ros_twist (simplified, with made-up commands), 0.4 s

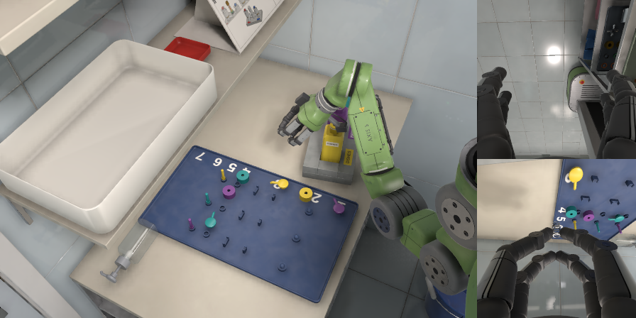R 526 -390 1029, 56 12 -82, -20 98 0, 7, tips 18 -11 146, 18 12 146, -18 5 146, -18 -8 146. L 468 360 883, 0 0 -100, 0 -100 0, 126, tips 18 74 147, 18 -74 147, -18 -74 147, -18 74 147. Base. Camera 189 321 1873, 37 -52 -77, -86 -51 -7

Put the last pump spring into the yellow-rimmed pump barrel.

right_twist: {linear: {x: -0.140, y: -0.155, z: 0.061}, angular: {x: 0.00, y: -0.01, z: 0.10}}
right_gripper: {position: 0.000}
right_thumb: {thumb_x: 0.000, thumb_y: 0.000, thumb_z: 0.000}
right_index: {index_x: 0.000, index_y: 0.000, index_z: 0.000}
right_middle: {middle_x: 0.000, middle_y: 0.000, middle_z: 0.000}
right_ring: {ring_x: 0.000, ring_y: 0.000, ring_z: 0.000}
left_twist: {linear: {x: 0.000, y: 0.000, z: 0.000}, angular: {x: 0.00, y: 0.00, z: 0.00}}
left_gripper: {position: 0.126}
left_thumb: {thumb_x: 0.000, thumb_y: 0.000, thumb_z: 0.000}
left_index: {index_x: 0.000, index_y: 0.000, index_z: 0.000}
left_middle: {middle_x: 0.000, middle_y: 0.000, middle_z: 0.000}
left_ring: {ring_x: 0.000, ring_y: 0.000, ring_z: 0.000}
cmd_vel: {linear: {x: 0.000, y: 0.000}, angular: {z: 0.000}}
